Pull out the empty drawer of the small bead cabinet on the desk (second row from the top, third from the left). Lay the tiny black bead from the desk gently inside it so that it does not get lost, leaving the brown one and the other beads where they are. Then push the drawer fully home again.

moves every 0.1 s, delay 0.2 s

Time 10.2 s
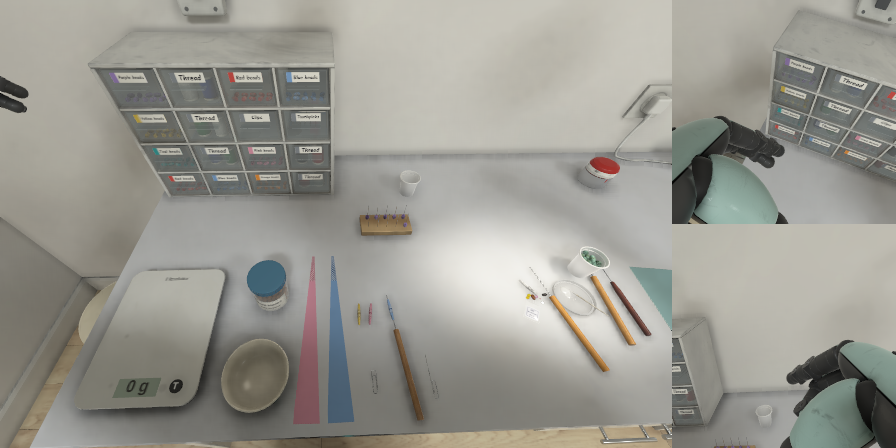C550 R568532287427562529529490595061t513490603i513589604m505537566e632561216 L426529307571567522559460430081t513510603i518411604m503411605e367524228

Rt500501500i500499500 Lt500499501i500501501m500502500
R501501500500499499500t500507501i500494501 L501501501501501501500t500493501i500507501m500507500
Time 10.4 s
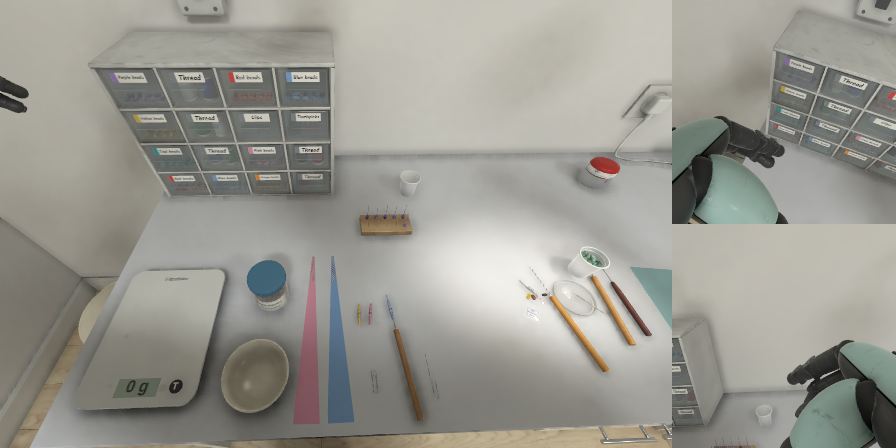C550 R568532287427562529529490595061t513490603i513589604m505537565e632561217 L426529307571567522559460430081t513510603i518411604m503411605e367524228

R502506501500499497500t500510499i500489496 L503504505503501503500t500489501i500512501m500512500
R505513504500498495500t500512494i500485489 L506509511505501506500t500486501i500510500m500512500
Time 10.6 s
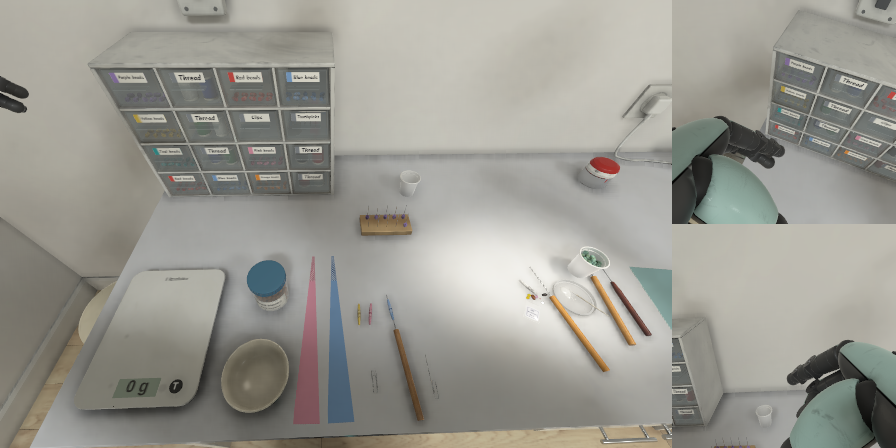C550 R568532287427563528528490595057t513492604i513586604m505537563e632561217 L426530307571567522559461429081t513508604i518415605m503413605e367524228

R508520507499497492500t500513487i500487487 L508513516508501509500t500488500i500506499m500512500
R510526509499497490500t500510488i500490491 L512516520510501512500t500489500i500507499m500512500
